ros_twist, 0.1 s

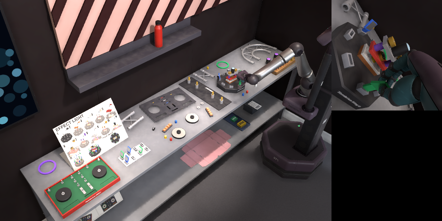R 434 338 105, 24 -50 -83, 95 -5 31, 1, tips 15 38 124, 24 55 126, 6 55 126, -10 42 56, -22 42 51. Base. Camera -720 2075 1588, 57 -48 -67, -65 -76 -1

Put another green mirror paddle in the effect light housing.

twist: {linear: {x: 0.003, y: 0.007, z: -0.038}, angular: {x: 0.00, y: 0.00, z: 0.00}}
gripper: {position: 0.000}
thumb: {thumb_x: 0.000, thumb_y: 0.000, thumb_z: 0.000}
index: {index_x: 0.000, index_y: 0.000, index_z: 0.000}
middle: {middle_x: 0.000, middle_y: 0.000, middle_z: 0.000}
ring: {ring_x: 0.000, ring_y: 0.000, ring_z: 0.000}
little: {little_x: 0.000, little_y: 0.000, little_z: 0.000}
cmd_vel: {linear: {x: 0.000, y: 0.000}, angular: {z: 0.00}}
